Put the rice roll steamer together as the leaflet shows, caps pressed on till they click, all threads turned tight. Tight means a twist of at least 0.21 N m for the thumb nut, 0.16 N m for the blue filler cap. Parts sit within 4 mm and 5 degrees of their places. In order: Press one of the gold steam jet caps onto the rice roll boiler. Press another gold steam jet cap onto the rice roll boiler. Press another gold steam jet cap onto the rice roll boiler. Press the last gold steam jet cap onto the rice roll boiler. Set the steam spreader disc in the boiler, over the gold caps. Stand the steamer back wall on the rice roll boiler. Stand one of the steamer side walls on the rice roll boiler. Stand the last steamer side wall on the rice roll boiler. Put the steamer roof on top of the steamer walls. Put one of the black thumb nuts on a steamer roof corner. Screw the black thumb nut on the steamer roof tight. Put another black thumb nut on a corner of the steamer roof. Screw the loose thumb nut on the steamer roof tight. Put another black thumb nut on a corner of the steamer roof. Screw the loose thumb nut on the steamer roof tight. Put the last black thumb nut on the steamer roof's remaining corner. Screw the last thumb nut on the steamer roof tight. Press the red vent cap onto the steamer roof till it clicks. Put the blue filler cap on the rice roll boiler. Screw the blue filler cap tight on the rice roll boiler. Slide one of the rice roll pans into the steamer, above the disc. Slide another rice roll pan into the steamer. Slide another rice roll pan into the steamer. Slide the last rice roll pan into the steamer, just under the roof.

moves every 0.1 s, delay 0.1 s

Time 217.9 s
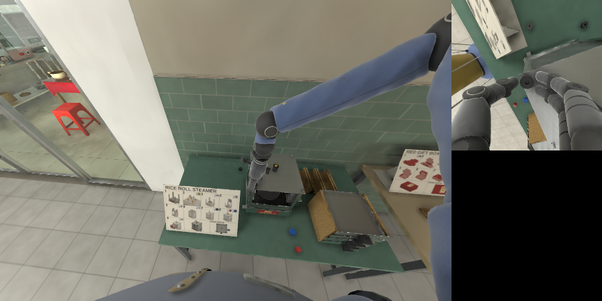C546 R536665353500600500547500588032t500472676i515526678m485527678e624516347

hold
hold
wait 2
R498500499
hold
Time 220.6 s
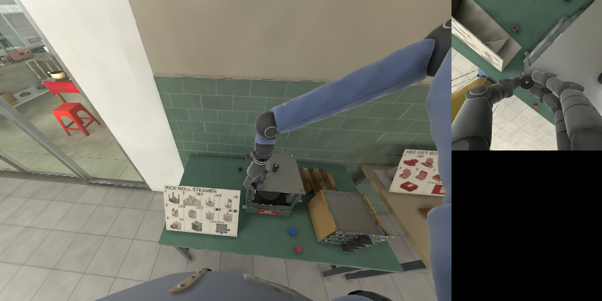C546 R537666353500600500587501549018t500477676i515518678m485516677e625518347

R499498499500549499500t500520492i500484494m500485494
R499498499500549499500
R499498499500549499500e506508499
R499498499500550499500
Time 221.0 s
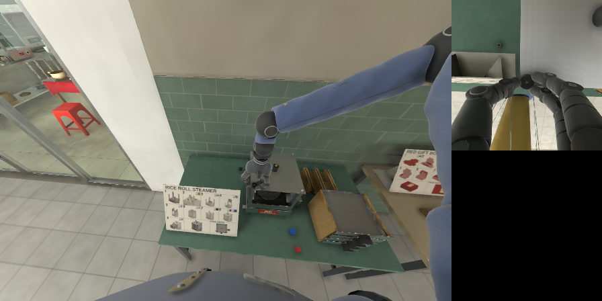C546 R537665353500600499598500480017t500477676i515518678m485515677e628522346

R499498499501549500500e506508498
R499498499501549500500
R500498498500550499500
R500498498499549499500e506508498
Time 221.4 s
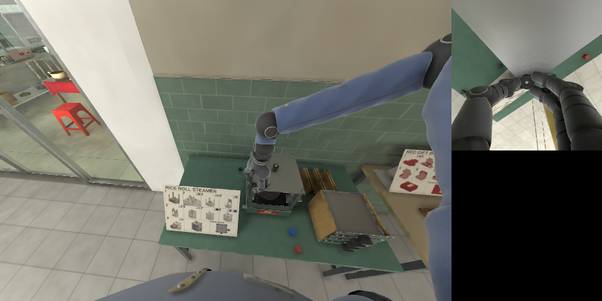C546 R536666353500600500560500420017t500477676i515518678m485515677e629526346

R499498498500549500500
R499498498500549499500e507507498
R500498498500549499500
R499498498500549499500e505507499
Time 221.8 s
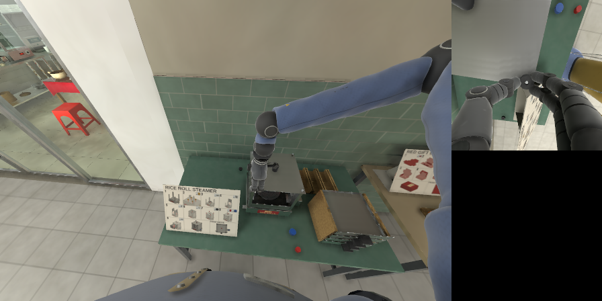C546 R536665353500600500493500400017t500477676i515517678m485515677e631528346

R499498498500549500500
R499498498500550500500e505507498
R500498498500549500500
R499498498499549500500
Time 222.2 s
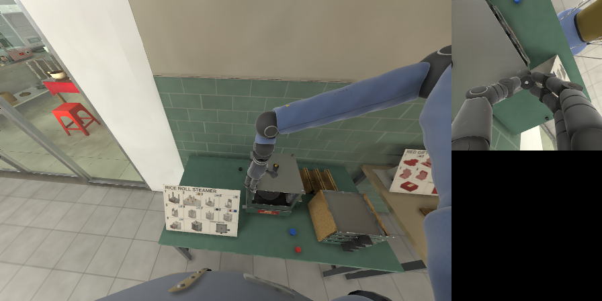C546 R536666353500600500429500430017t500477676i515517678m485516677e632532345

R499498498499549500500e504507498
R499498497500549499500
R499498497500549499500
R498498498500549500500e506508497
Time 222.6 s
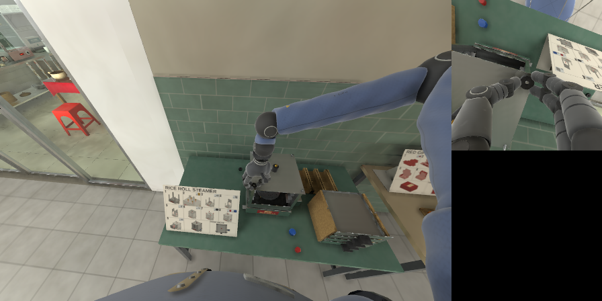C546 R536666353500600500400500494017t500477676i515518678m485516677e633535345

R498498498500549500500
R498497498500549500500
R498498498499549500500e504507498
R498498498499545500500
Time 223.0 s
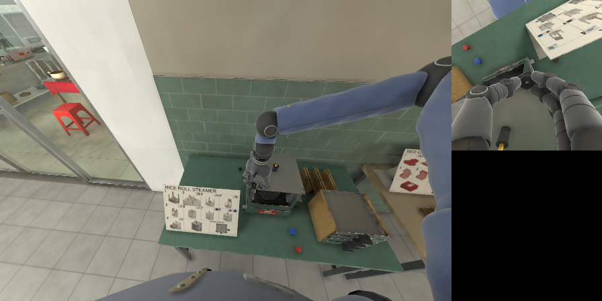C546 R536665353500600500421500561017t500477676i515518678m485516677e635538345

R498497498500538500500
R498497498500524500500
hold
hold
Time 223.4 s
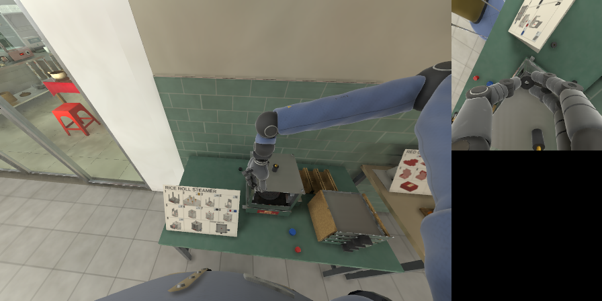C546 R536666353500600500457500590017t500478676i515518678m485516677e635540344

hold
Rt500511496i500491497m500492497
R498498498500498499500t500501500i500499500m500499500
R498498498500496499500t500499500i500501500m500501500
R498498499500493500500t500497500i500502500m500502500
R498498499500479500500t500497499i500503499m500503499e504496498
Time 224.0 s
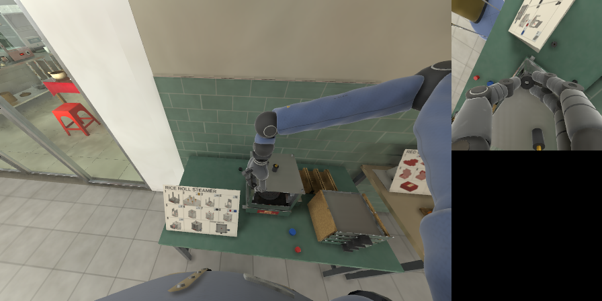C546 R536666353500600500455500589020t500476677i515520678m485517678e635540345

R499498499500463500500t500495500i500506500m500508500
R499499499500454500500t500497500m500509500e500494499
R499499499500452500500t500499500i500504500
R498499499500452500500m500503500e501494499
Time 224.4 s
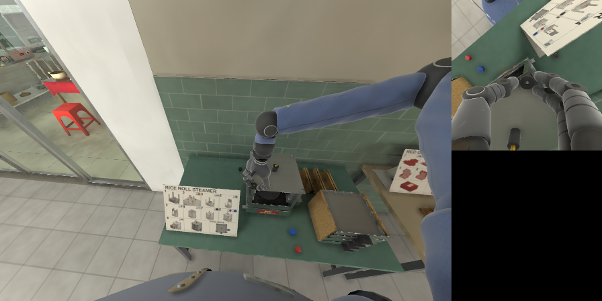C546 R537665353500600500420500560030t500472676i515525678m485524678e634538345

R498499499500452500500
R499499499500451500500m500499500e500494499
R499498499500451500500
R499498499500452500500e500493499
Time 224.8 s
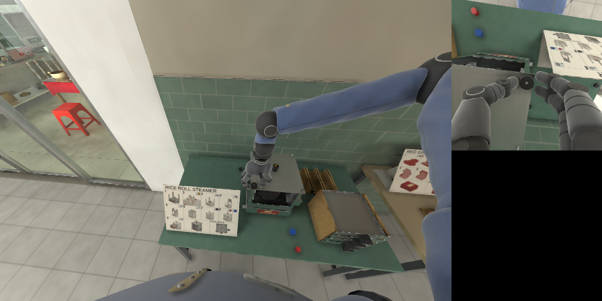C546 R536665353500600500400500493033t500472676i515526678m485527678e633535345

R498499499500451500500
R498499499500451500500e499494500
R499499499500451500500
R499498499500451500500e500493499
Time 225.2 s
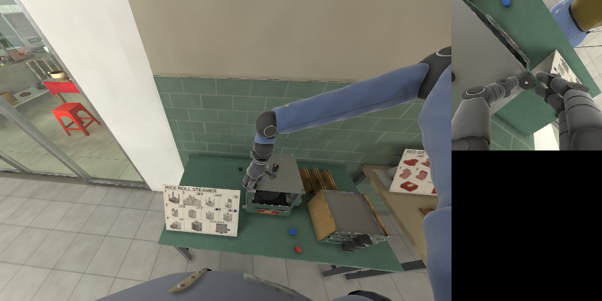C546 R536665353500600500429500430032t500472676i515526678m485526678e632532346

R499499499500451500500
R499498499500451500500e500493499
R499499498500452500500
R499499499500451501500e500493498
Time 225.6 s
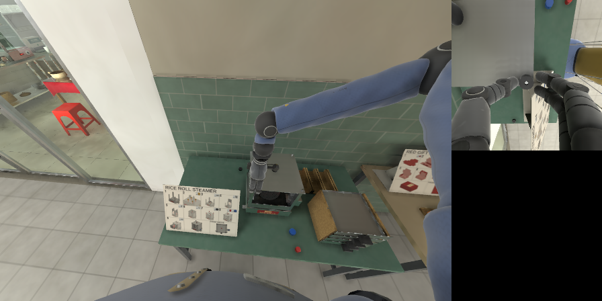C546 R536665353500600500492500400032t500472676i515526678m485526678e631529346

R498499499500451501500
R499498499500451500500
R499499498500451500500e497493500
R499499499500451500500
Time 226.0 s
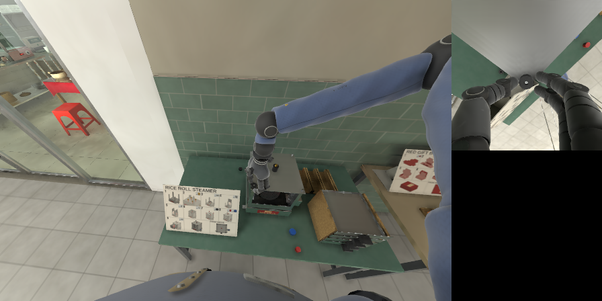C546 R536665353500600500560500420032t500472676i515526678m485526678e629526346

R499498499500451500500
R499498499500452501500e499494498
R499498499500452501500
R499499499500451500500
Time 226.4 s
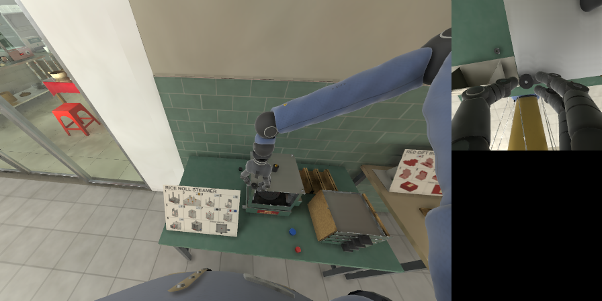C546 R537666353500600500598500479032t500472676i515526678m485526678e627522346

R499499498500451500500e496494500
R498499499500451500500
R498498499500452501500e499492498
R499499499500455501500
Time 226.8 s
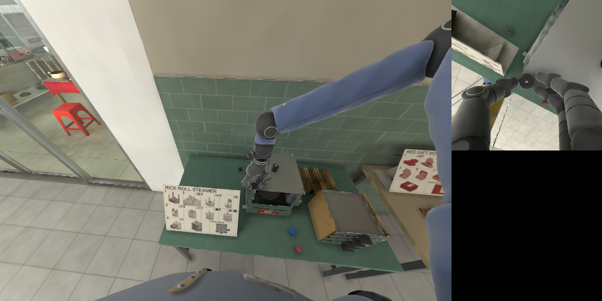C546 R536665353500600500588500548032t500472676i515526678m485526678e625519347

R500499499500459500500
R499499499500472500500
R498498499500487500500
hold
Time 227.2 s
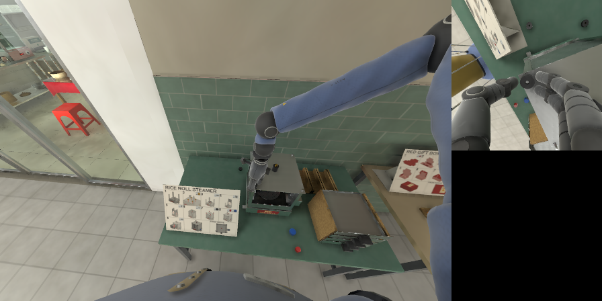C546 R537665353500600500548500588032t500472676i515526678m485526678e624516347

hold
R499499499t500499500
Rt500504500i500495500m500496500
hold
Rm500496500
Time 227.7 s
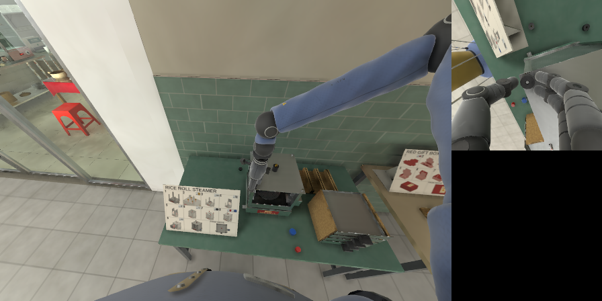C546 R536665353500600500546500589029t500473676i515524678m485525678e624516347

Rt500504500i500495500m500496500
Rm500496500
Rt500499500i500500501m500496500
Rt500498500i500501500m500496500
